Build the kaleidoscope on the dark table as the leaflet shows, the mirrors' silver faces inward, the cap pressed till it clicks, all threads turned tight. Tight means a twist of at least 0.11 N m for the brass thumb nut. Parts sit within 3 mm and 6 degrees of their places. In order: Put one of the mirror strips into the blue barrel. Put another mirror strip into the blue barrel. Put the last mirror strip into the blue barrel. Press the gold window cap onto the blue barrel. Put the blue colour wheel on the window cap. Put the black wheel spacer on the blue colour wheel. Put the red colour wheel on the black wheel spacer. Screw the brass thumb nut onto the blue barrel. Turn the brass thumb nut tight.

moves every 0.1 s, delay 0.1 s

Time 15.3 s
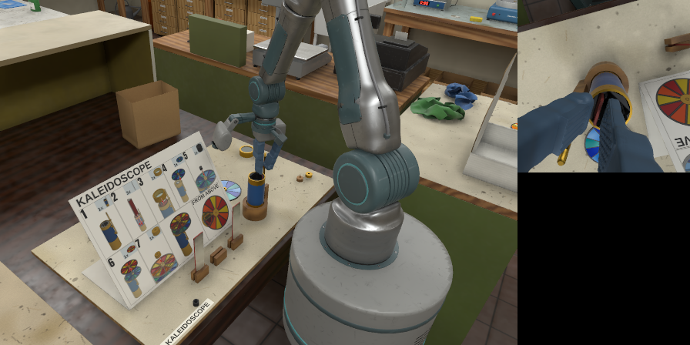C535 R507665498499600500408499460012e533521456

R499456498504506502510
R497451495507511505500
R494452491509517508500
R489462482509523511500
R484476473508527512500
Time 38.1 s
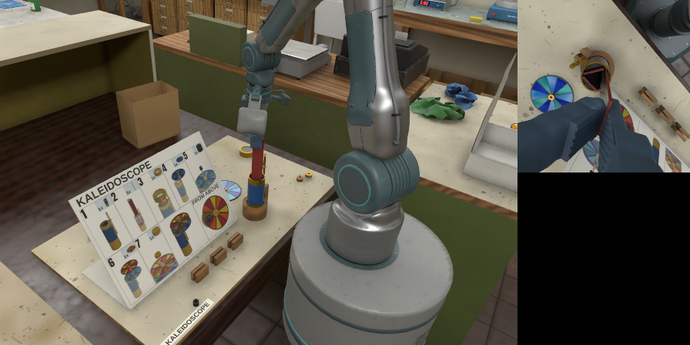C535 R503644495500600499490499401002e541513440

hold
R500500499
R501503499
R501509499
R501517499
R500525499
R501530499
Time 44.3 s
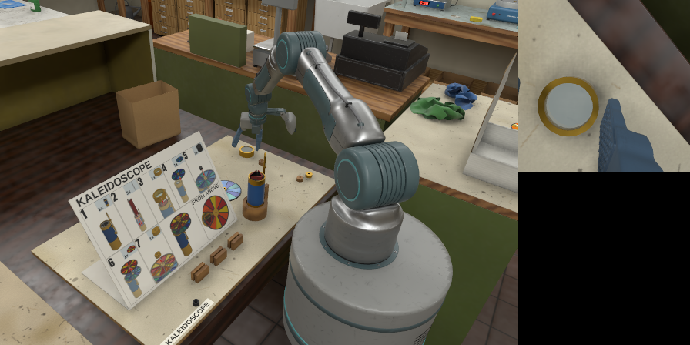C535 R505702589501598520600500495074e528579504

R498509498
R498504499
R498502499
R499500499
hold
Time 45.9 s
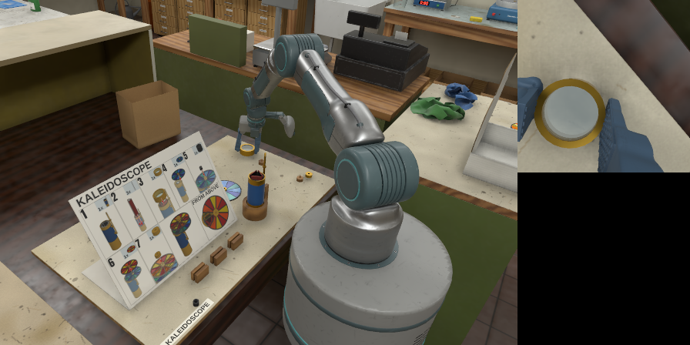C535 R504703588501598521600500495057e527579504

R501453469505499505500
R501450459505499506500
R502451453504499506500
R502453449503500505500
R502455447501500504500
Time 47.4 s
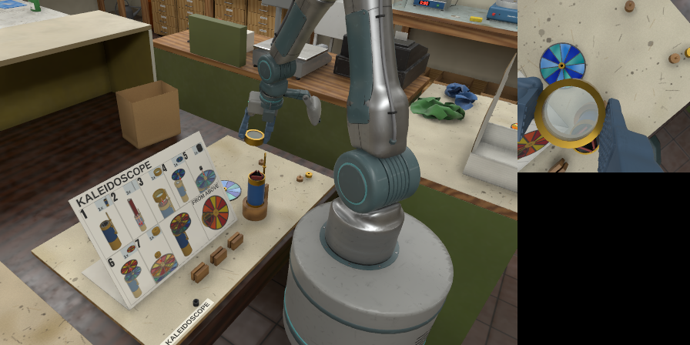C535 R509649511494597524600507495057e542513443

R505525471498500496500
R504530485498500497500
R503528495
R503524500
R503516501
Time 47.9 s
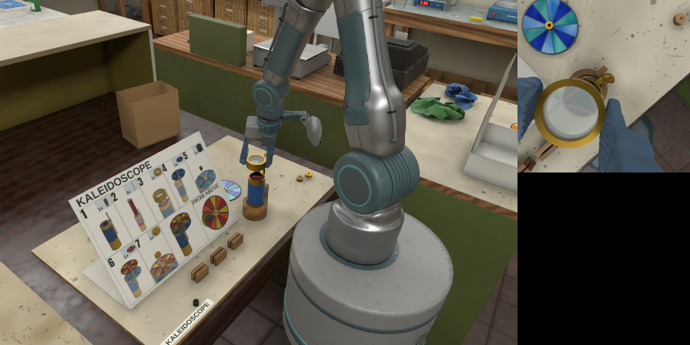C535 R511661498501598520600500495057e537516446

R502510500
hold
hold
hold
hold
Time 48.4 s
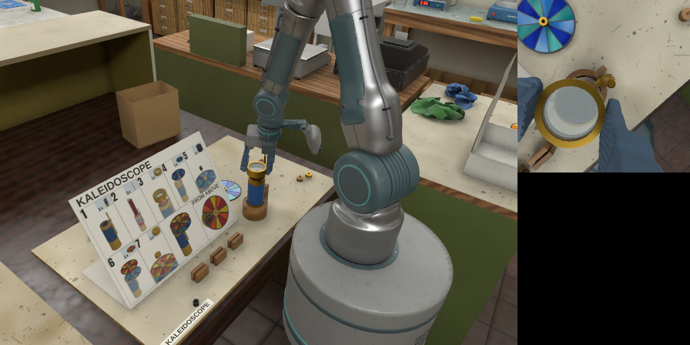C535 R511667499501598520600500495057e534518451

hold
R501500500
R501501500
R501502500
R501503500
R501504500
R501505500
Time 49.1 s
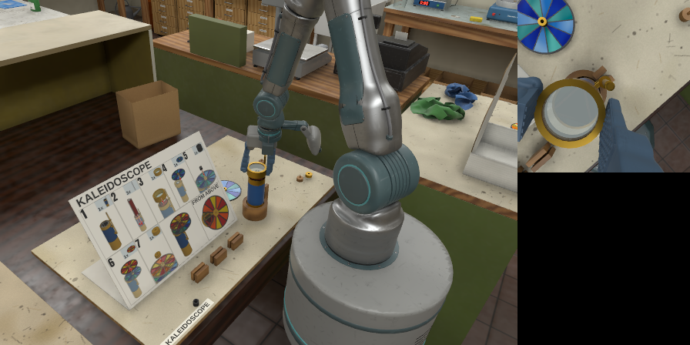C535 R511668499501598520600500495057e533519452

R501504500
R501504499
R500504499
R500504499
R500503499
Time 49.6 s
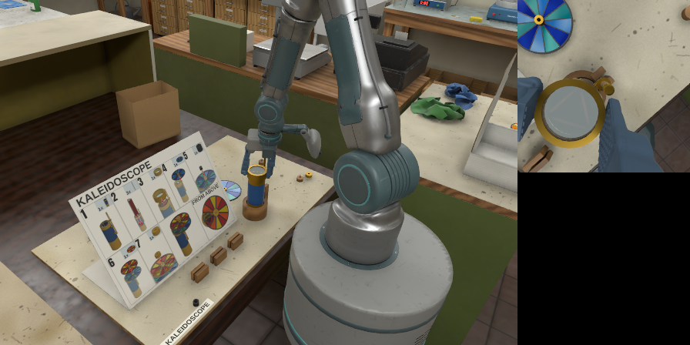C535 R512671499501598520600500495057e532521455

R501502499
hold
hold
R500499499
hold
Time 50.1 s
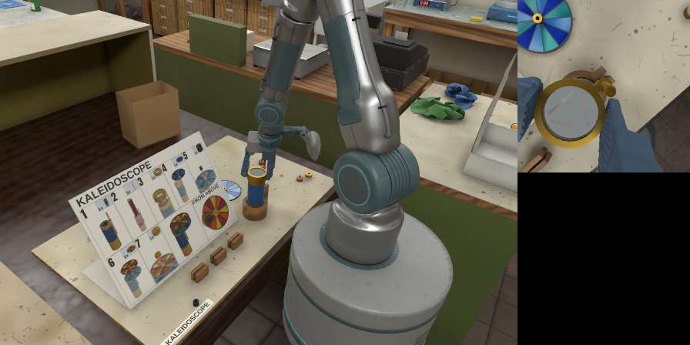C535 R512672499501598520600500495057e531521456

hold
R500500499
R500501499
R501503499
R501505499
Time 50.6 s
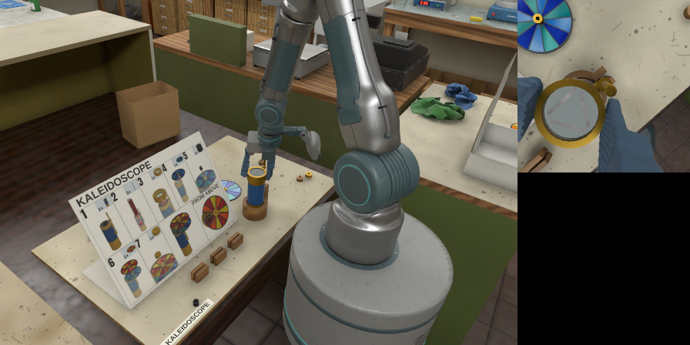C535 R512672499501598520600500495057e531521456

R500507499
R501508499500500499500
R500509499
hold
hold
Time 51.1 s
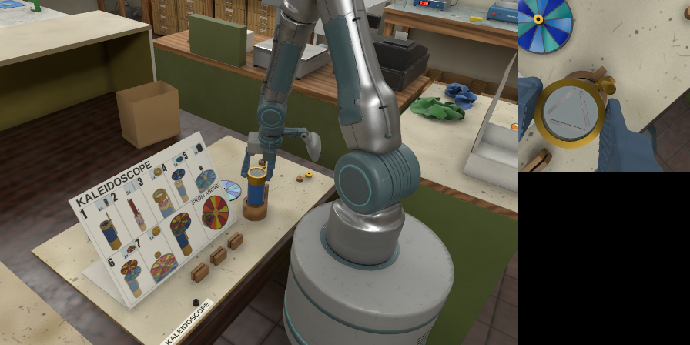C535 R512672499500598522600501495057e531522456

hold
R500504500
R500500500499500499513
R500499499
hold
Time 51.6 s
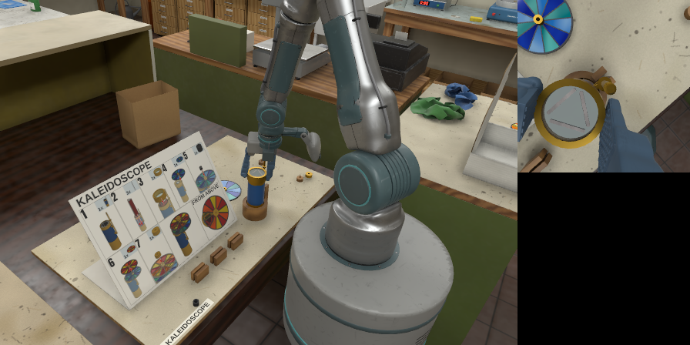C535 R512672499501598521600501495057e531522456

hold
R501498499
R501497499
R502494499
R504488500
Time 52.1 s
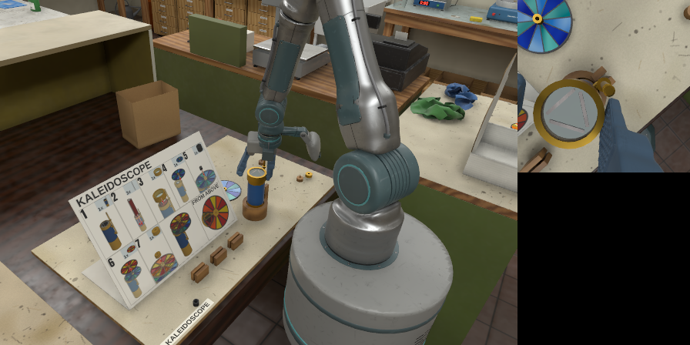C535 R512672499501598521600500495070e531521456

R506481501
R512476507499500501500
R518473516498500502508
R524474528498500503500
R525478538498499504500
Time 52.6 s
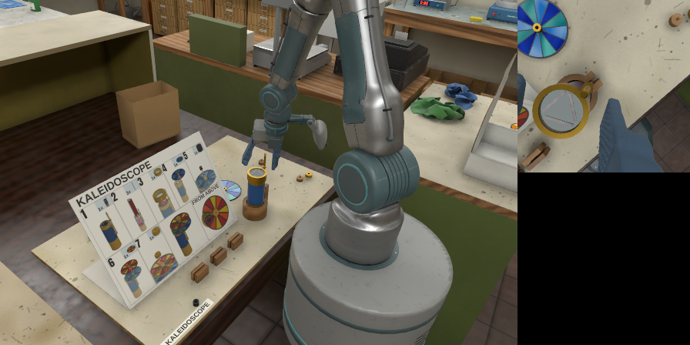C535 R516663503500598520600502495070e539517450

R518488546499499503500
R507499548500499503500
R490514542501500502500
R477526533
R466537520500500500500
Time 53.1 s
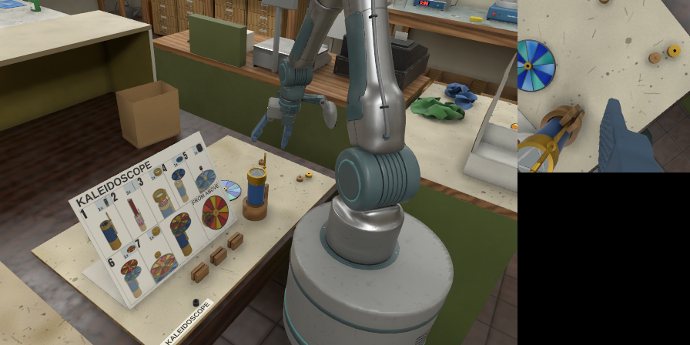C535 R522659525493598517600508495078e544520460

R461543508499499499500
R459547496496500497500
R460547489493500495500
R464543486491500494500
R471536486491500495500
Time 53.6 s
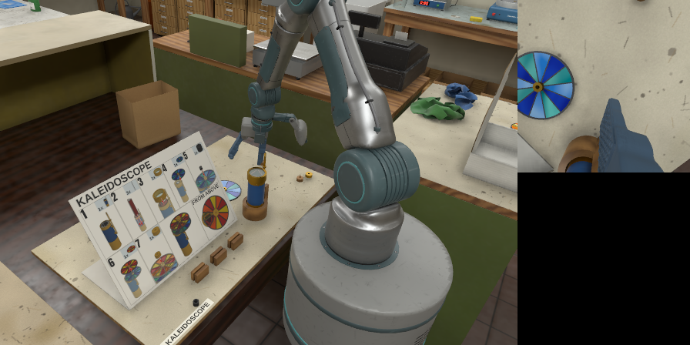C535 R503681529498599511600503495078e527537477

R480525488493500496500
R488516491495500497500
R495507495
hold
R500498499
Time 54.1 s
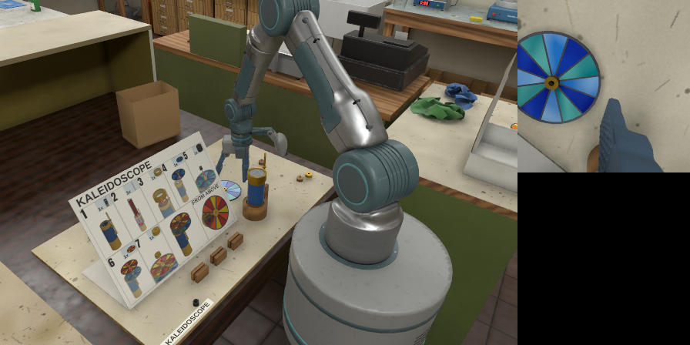C535 R494694525506600500600494495078e516549482

hold
hold
hold
R500505499
R500512499
R500521499
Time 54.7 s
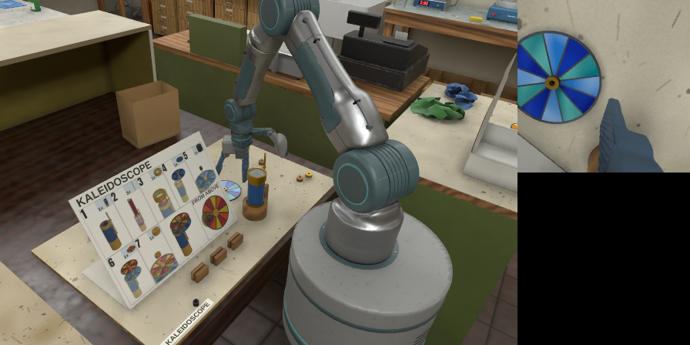C535 R494695525505600500600495495078e516549482

R500526499
R500524499
R500517498
R499509498
R499504499
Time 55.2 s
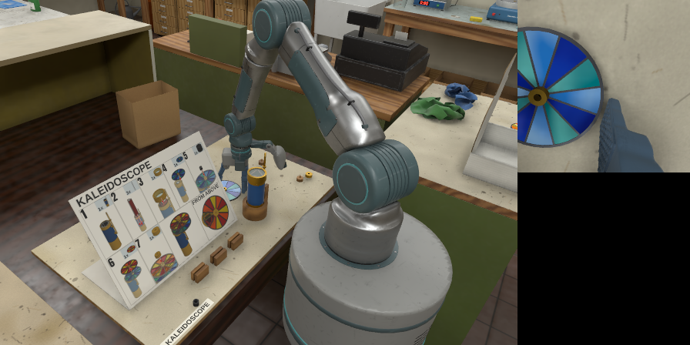C535 R493706525505600500600495495078e513558487

hold
hold
R500500499500500500482
hold
hold
hold
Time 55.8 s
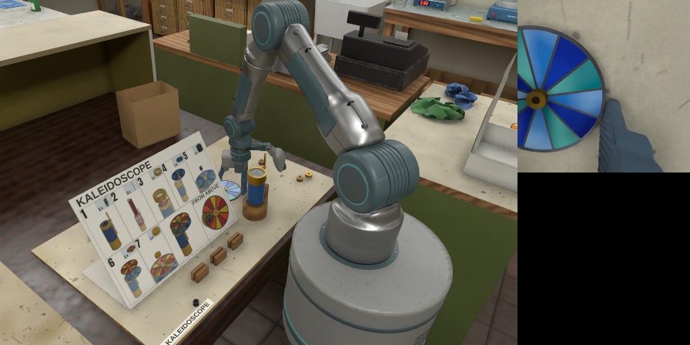C535 R493707525505600500600495495074e513559487

hold
hold
R501500499500500499493
R501500499500500499504
hold
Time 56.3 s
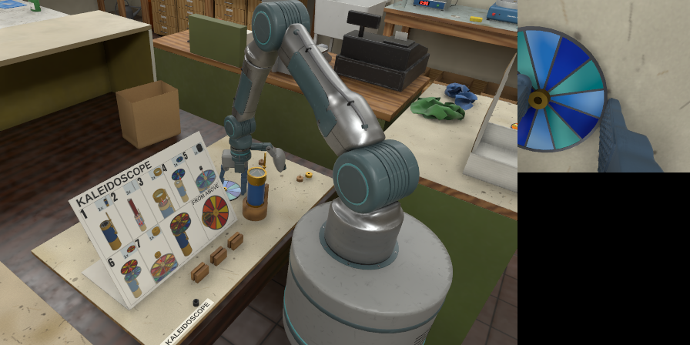C535 R493707525504600500600496495065e513559487

hold
hold
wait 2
R501496499
R501491499
R500479499502500501500
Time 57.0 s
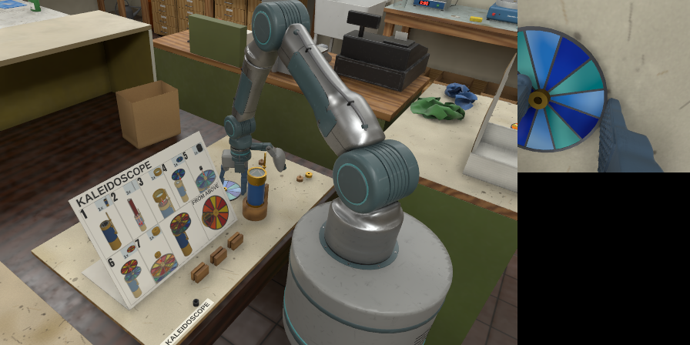C535 R493707525505600500600495495065e513559487

R501466499504500504500
R502450498507500506500
R503440498509500508500
R506434496509500508500
R509432494508500507500
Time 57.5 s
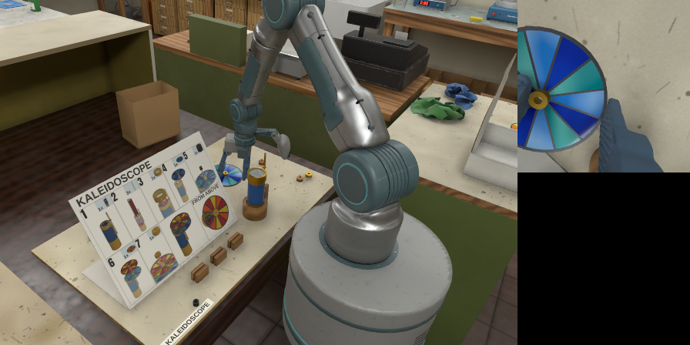C535 R494688525497600509600503495065e520542478

R514432491505500504500
R518434488502500502500
R525439484499500499500
R532446479497500497500
R539462474494500494500
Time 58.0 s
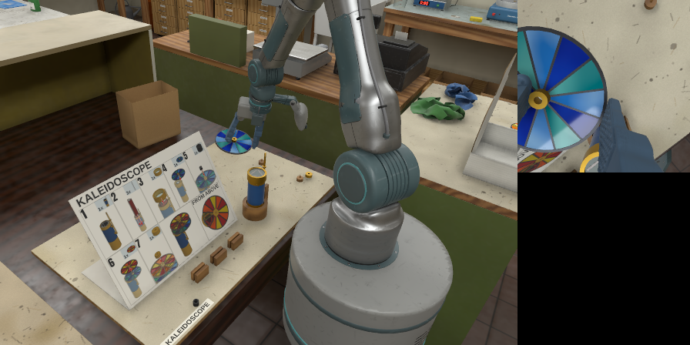C535 R502655520490598517599511495065e537519455

R542480471491500493500
R539501473490500492500
R534515477490500492500
R523521484493500494500
R514518491495501496500
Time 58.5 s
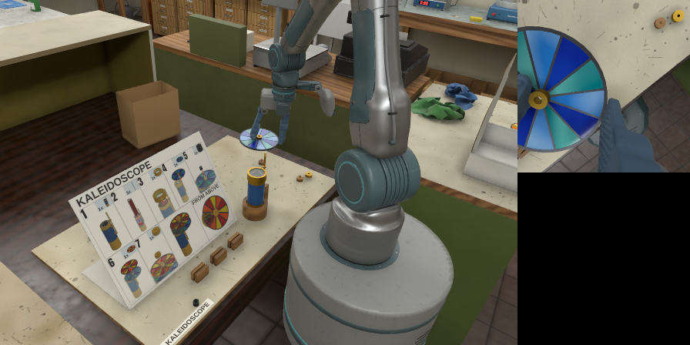C535 R521648507501600504600499495065e546514446

R506510495
R502502497499500499500
R500499498
hold
hold
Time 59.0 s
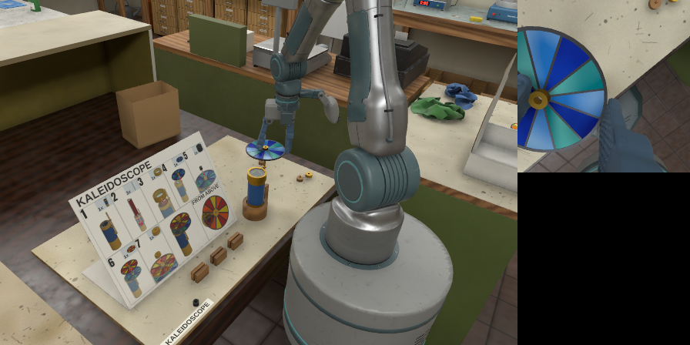C535 R525653505505600499600495495065e545515450

R500499499
R500501499
R500503499
R500504499
R500504499
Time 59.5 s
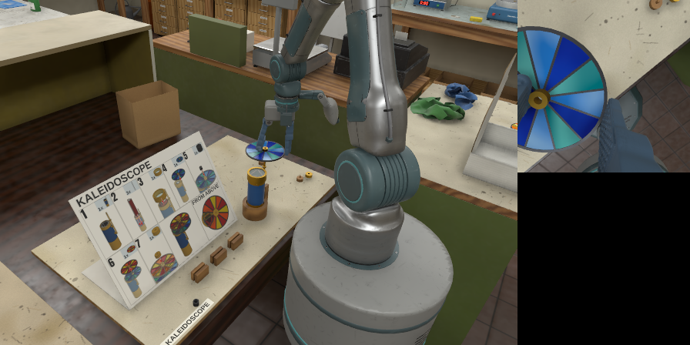C535 R525654505505600499600495495065e544516451

R500504499
R500505498
R500505498
R500504499
R500504499
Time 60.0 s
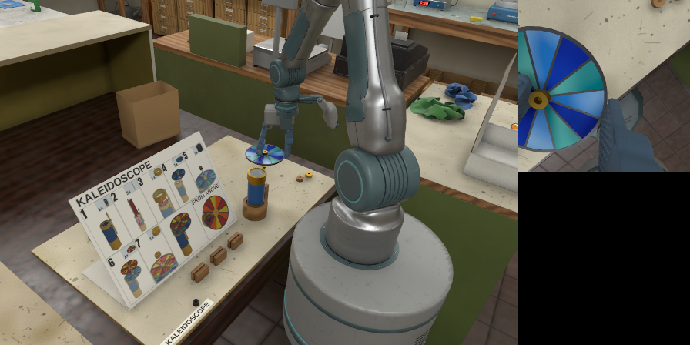C535 R525657505505600499600495495065e543517453

R500504499
R500505498
R500504499
R500504499
R500504499
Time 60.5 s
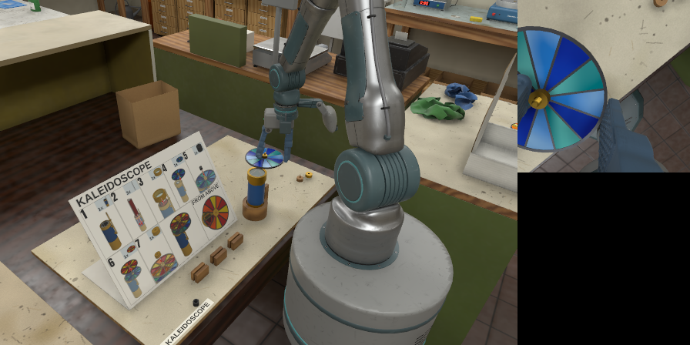C535 R525660505505600499600495495065e542518455

R500505498
R500505498
R500504498
R500504499
R500504499
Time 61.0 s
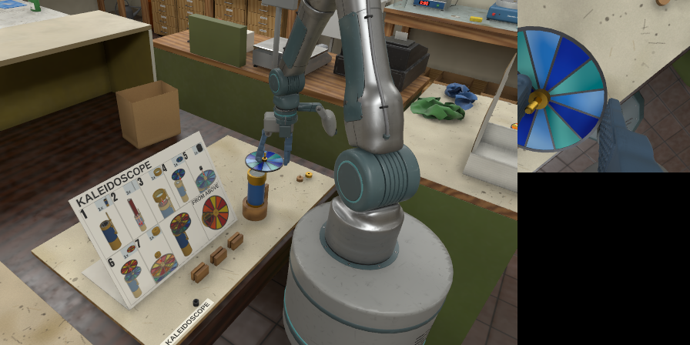C535 R525663505505600499600495495065e541519457

R500503499
R500502498501500500513
hold
hold
hold
